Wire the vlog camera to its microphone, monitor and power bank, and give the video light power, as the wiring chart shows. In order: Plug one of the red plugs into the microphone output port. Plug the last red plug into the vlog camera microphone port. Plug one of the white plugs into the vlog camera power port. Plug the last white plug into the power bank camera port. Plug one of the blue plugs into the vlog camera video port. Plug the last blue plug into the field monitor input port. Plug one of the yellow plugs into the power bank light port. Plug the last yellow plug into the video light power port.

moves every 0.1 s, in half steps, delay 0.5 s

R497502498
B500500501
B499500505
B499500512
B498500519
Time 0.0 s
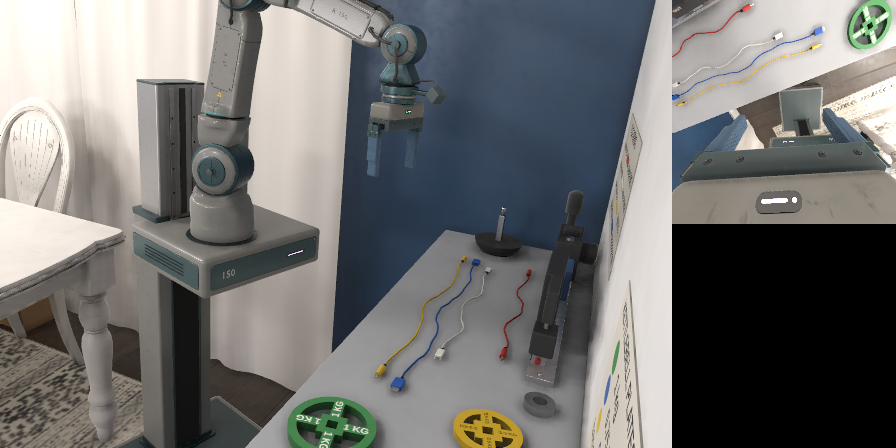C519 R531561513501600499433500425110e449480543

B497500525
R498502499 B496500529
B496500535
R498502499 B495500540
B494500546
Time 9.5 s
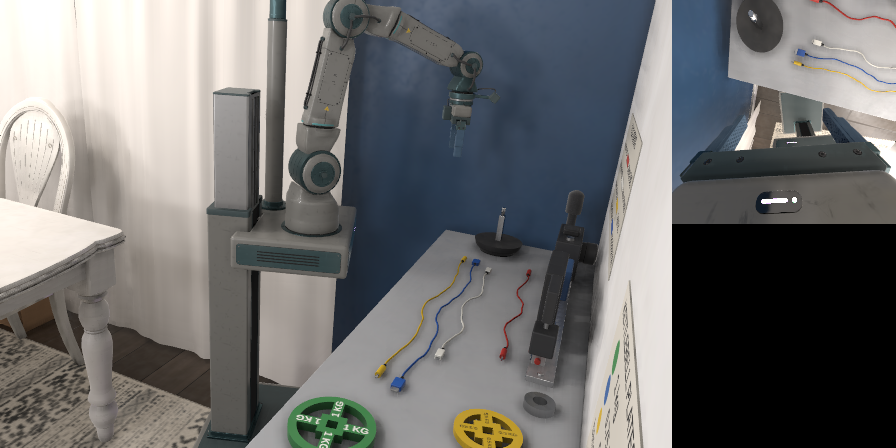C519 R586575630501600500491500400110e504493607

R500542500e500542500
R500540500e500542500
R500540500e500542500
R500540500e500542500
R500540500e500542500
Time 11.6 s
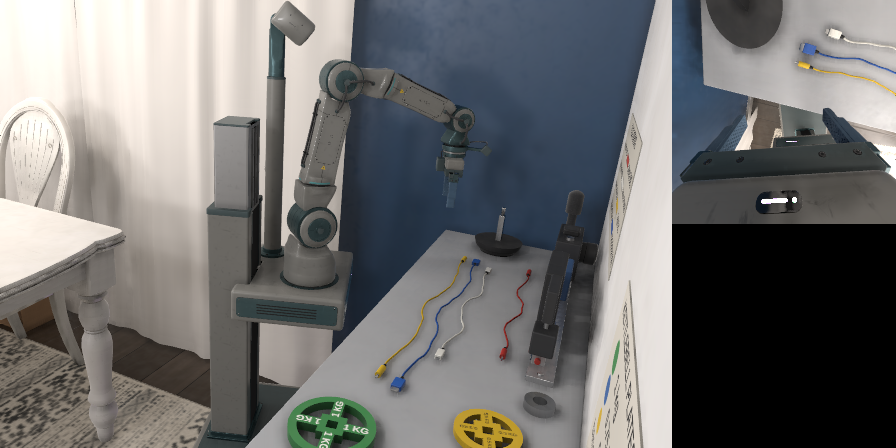C519 R586608629501600500491500400110e504528607

R604552423503440476500
R605552422506438475500
R604552423508438476500
R597552431508444479500
R585548440509452482500
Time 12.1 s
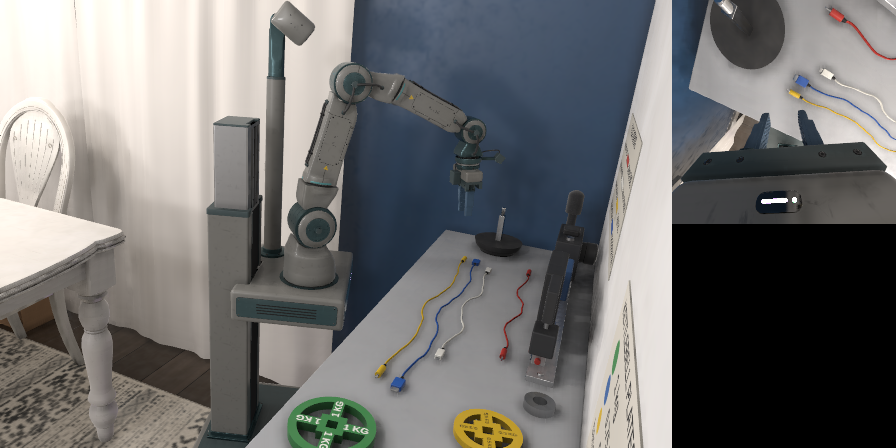C519 R602617618512599502524499403030e513530607

R560540460507470488500
R538528477504484493500
R519514493
hold
hold
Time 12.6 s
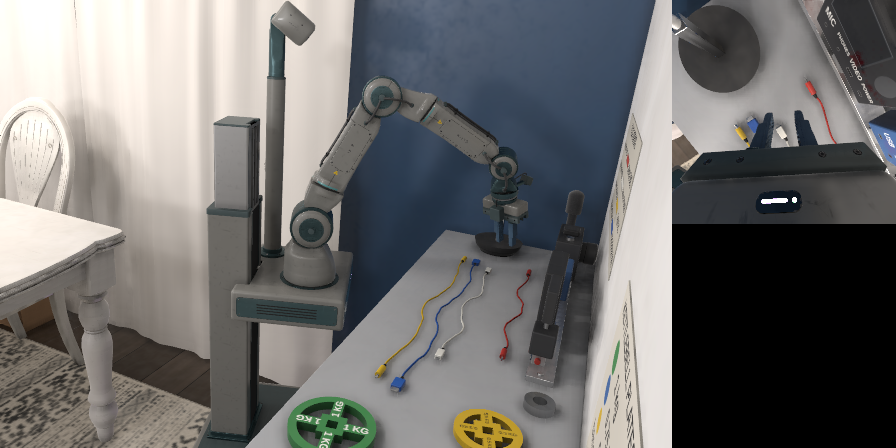C519 R629631598526595519570495429030e534538599

hold
R513522494500506500500e517510506
R527542491500512500500
R533554492500512500500
R526550495500508500500
R517534499
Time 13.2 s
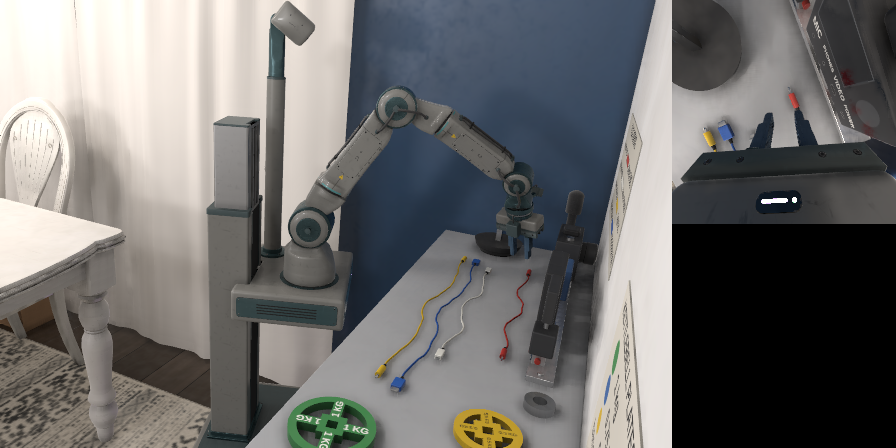C519 R633634596526594521573495432030e539541596

R510518504500502500500
R505506503
R505506503
R505506503
R504506505
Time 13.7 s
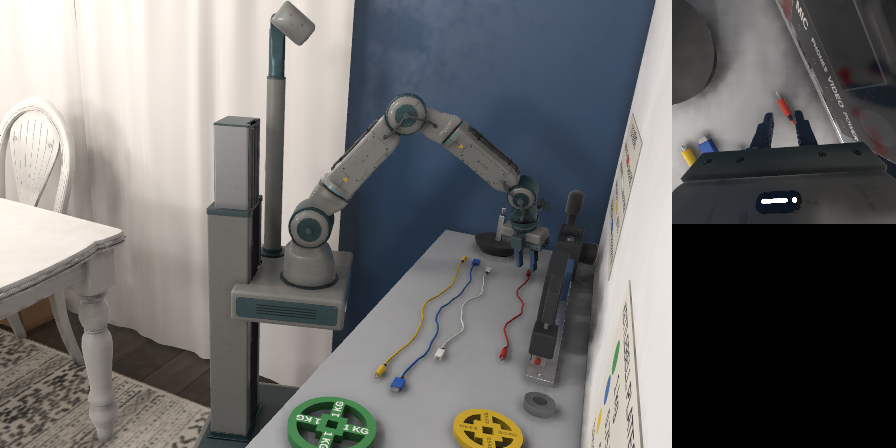C519 R639645595527594519568495427030e548547597

hold
hold
hold
R500502500
R502504501
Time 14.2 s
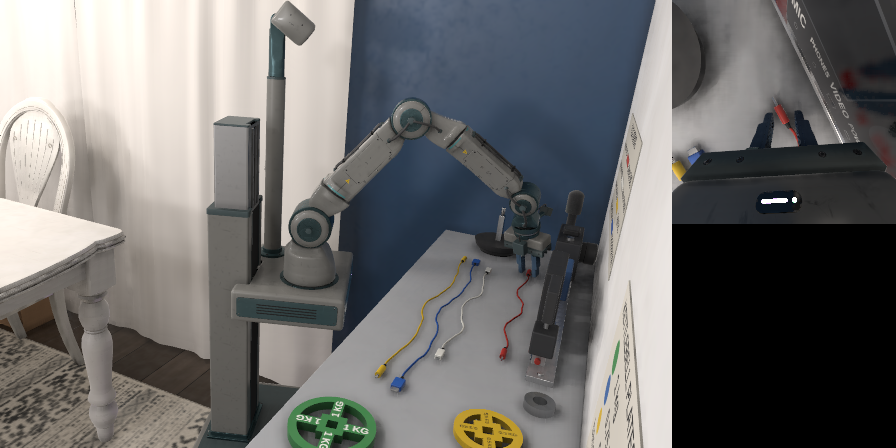C519 R640646596528594519567495426030e549548597

R502504501
hold
hold
R502502501500500500470
hold
hold
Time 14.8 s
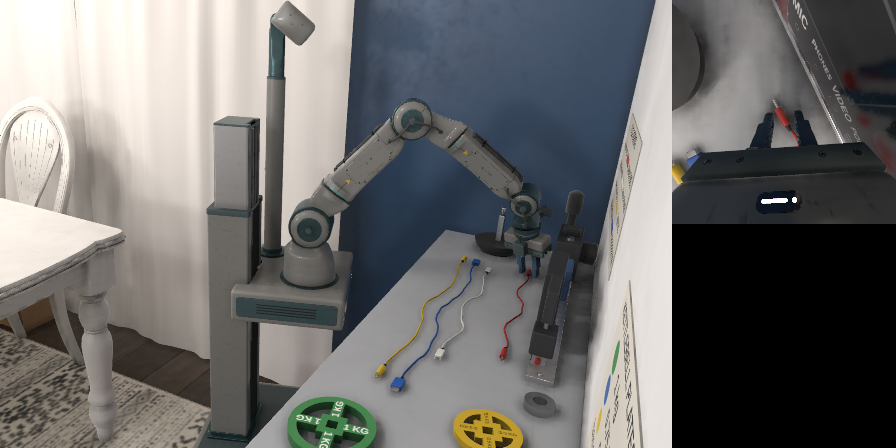C519 R641647596528594519567495426030e550548597

hold
R499492502
R491474506
R479442511
R466410517
R460390527502506501500
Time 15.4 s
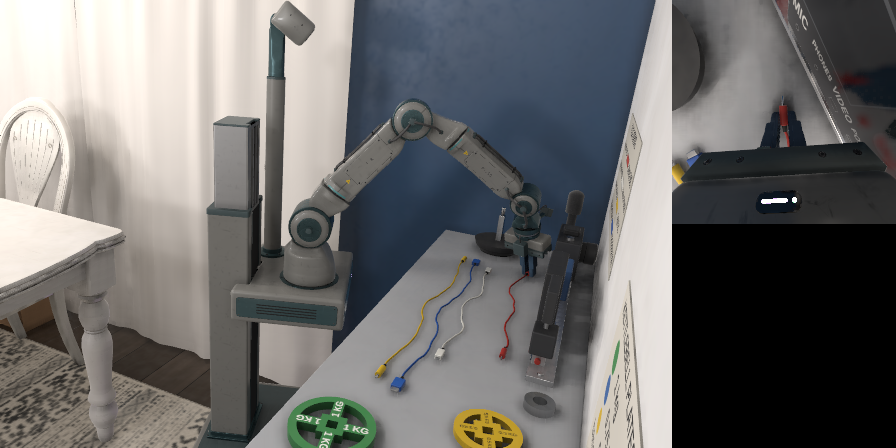C519 R641647596527594519567495426011e550548597

R461380540503514502500
R474396557502532504500
R495426577501554503500
R513462593501570503500
R525486596502578501500
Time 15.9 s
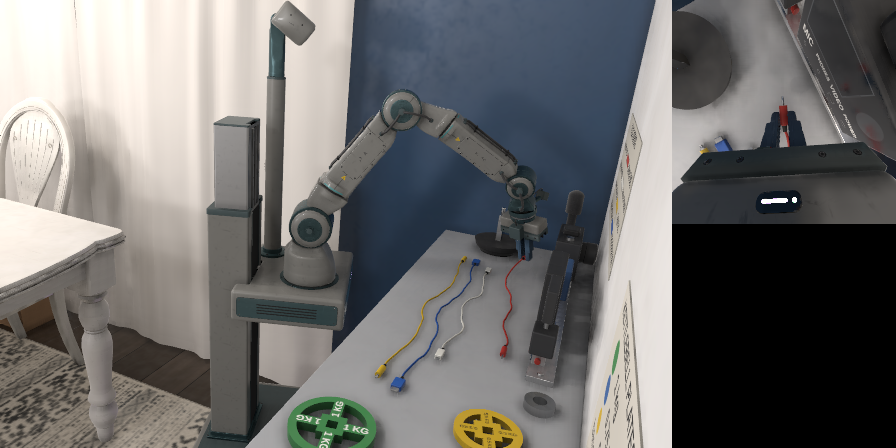C519 R635630600528594519566495425011e539540600

R529498593503580499500
R530502592501580498500
R540518584500576500500
R557548568501570498500
R568576538501552498500
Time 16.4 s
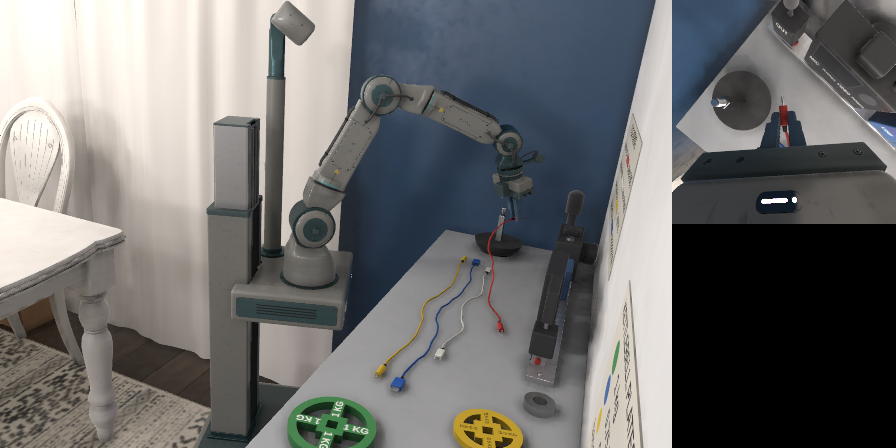C519 R634613619533594506524498403011e530536612

R571586504501530498500
R557576484
R540556480
R522530488
R509512494
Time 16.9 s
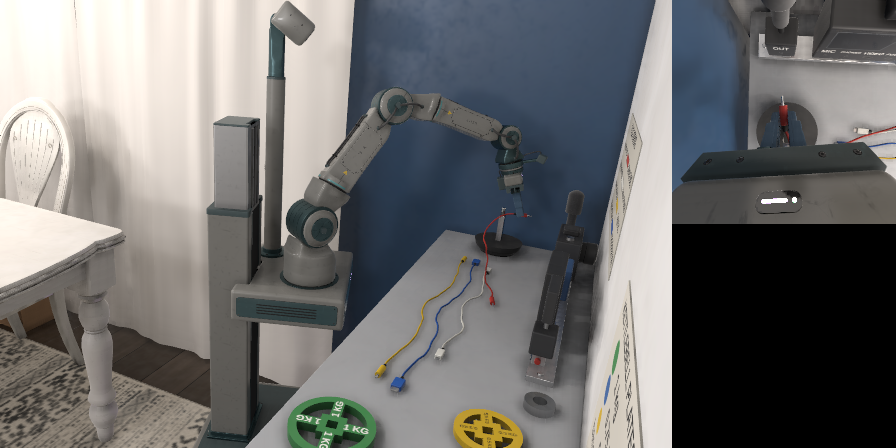C519 R646622638531594487463499407011e543549631

R503504499
R500500500
hold
hold
hold
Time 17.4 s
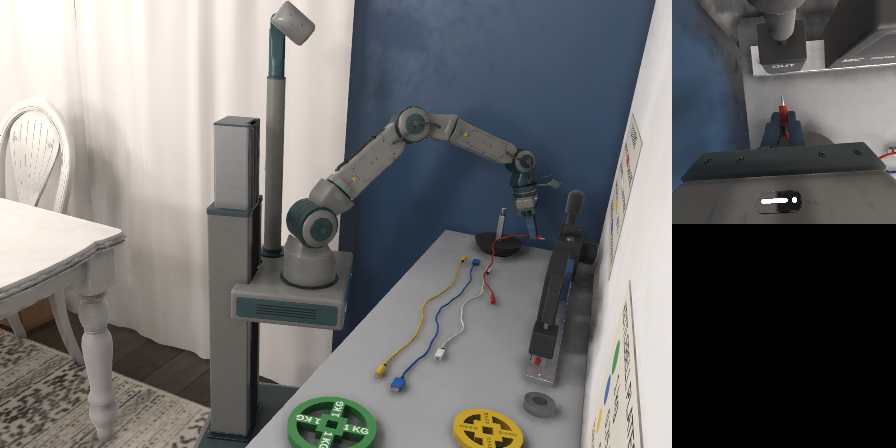C519 R655634635530594486458500409011e553558633

R509500494500502500500
R519500488
R523500486
R517498487
R510498492
R507500497500502500500
hold
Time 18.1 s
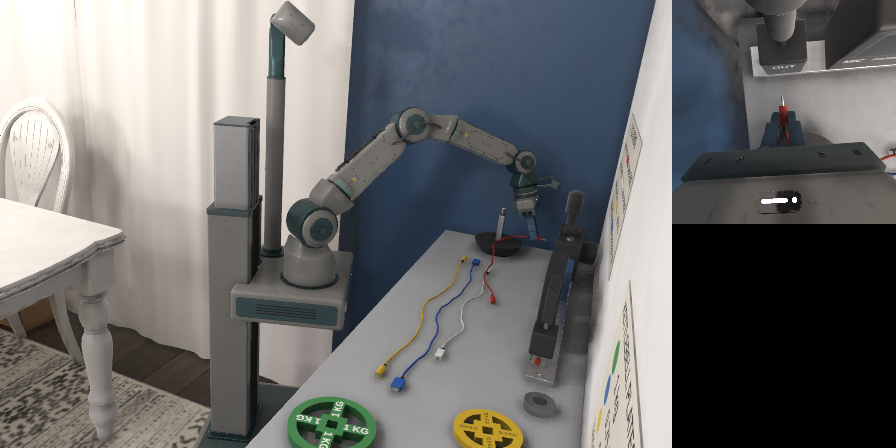C519 R657634635531594485458500409011e555559632

hold
R498498499
hold
hold
R503500495
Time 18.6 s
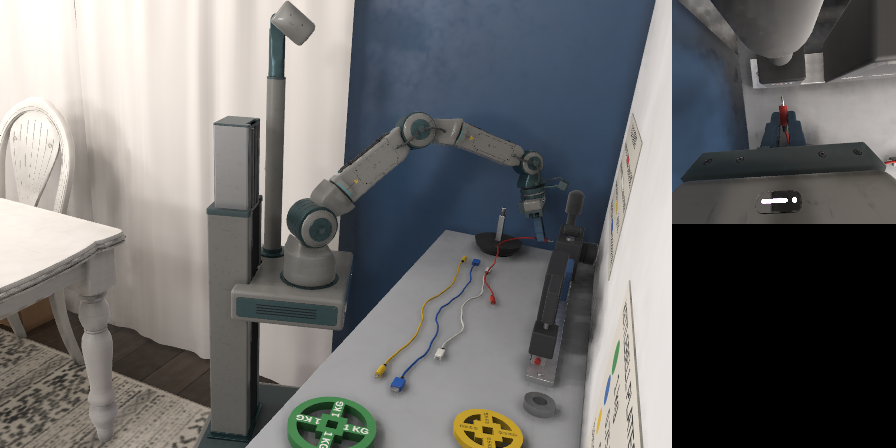C519 R660635633530594485457500410011e557561631

R508498491
R511498490
R512500491
R513502494
R513500494
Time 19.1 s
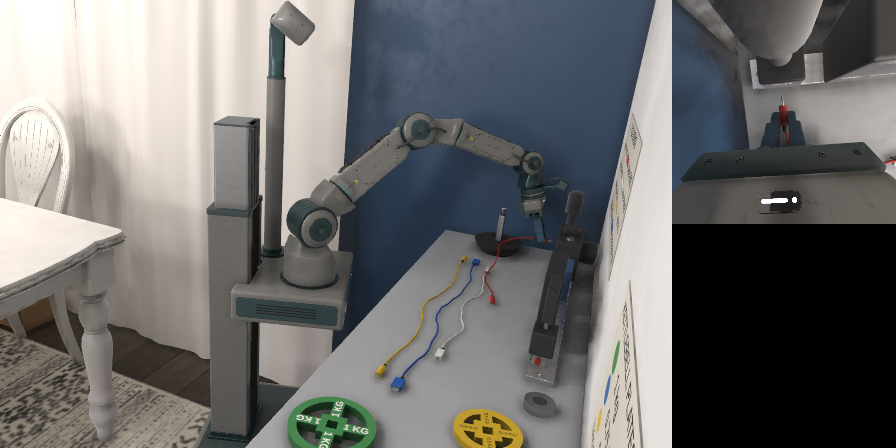C519 R660634633530594485457500410011e557561631

R513498494
R514498492
R515500491
R517500492
R517500492
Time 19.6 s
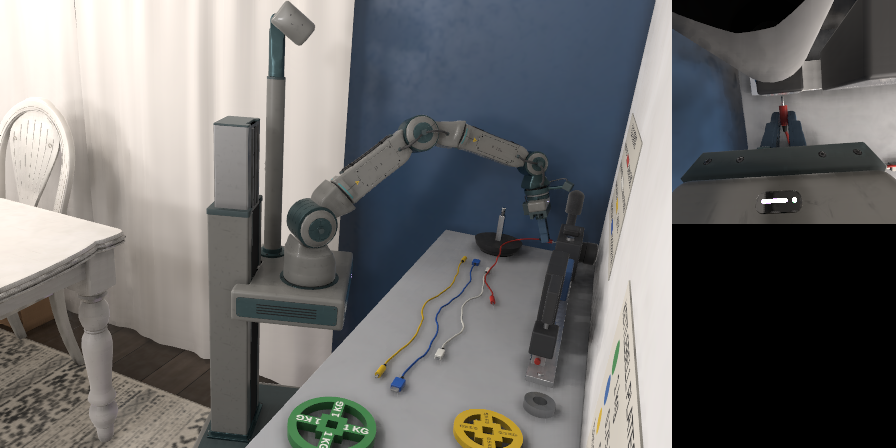C519 R663634631530594485457500410011e560564630

R520500491
R520500491500498496500
hold
hold
R504500498
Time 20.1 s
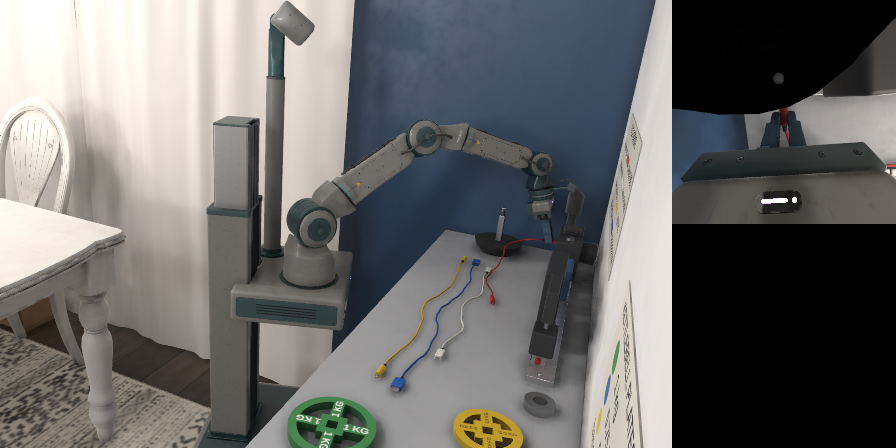C519 R665634630529595485457499410011e562566629

R496500502
R493500503
Re494498510
hold
R494498501
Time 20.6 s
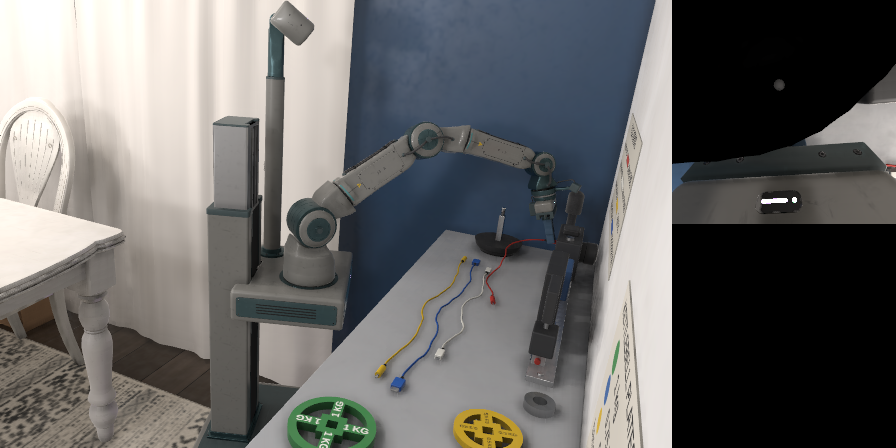C519 R666634629529595486457500410011e563566629

R496498502499502502513
R497498501
R503498499
R505500496
hold
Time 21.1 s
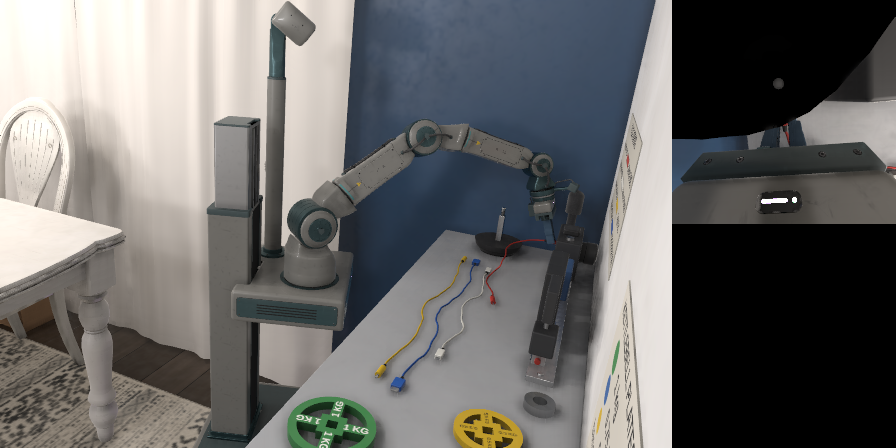C519 R666634629531594486457500410011e561565630

R499500497
hold
R498498499
R490486505
R478472505500502500506
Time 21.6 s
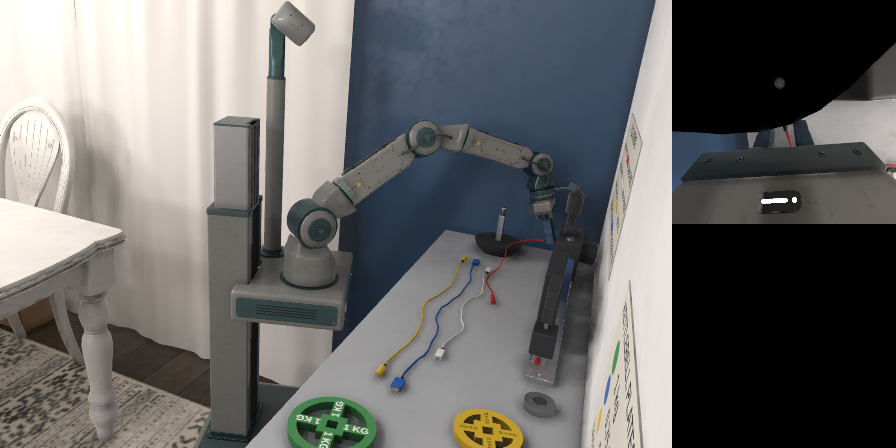C519 R666634629530594485457500410024e562566630

R454460488501512498500
R434462462499526497500
R420474432498540499500
R419494407497550498500
R421506392497554498500
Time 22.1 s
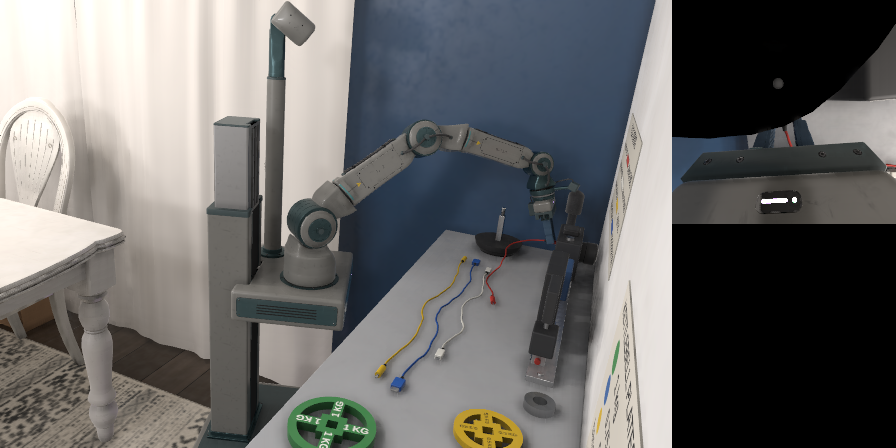C519 R665633630530594485457500410026e560564630

R419508391497554498500
R419508391496554500500
R419510391496556500500
R421508392496556500500
R419508391494556499500
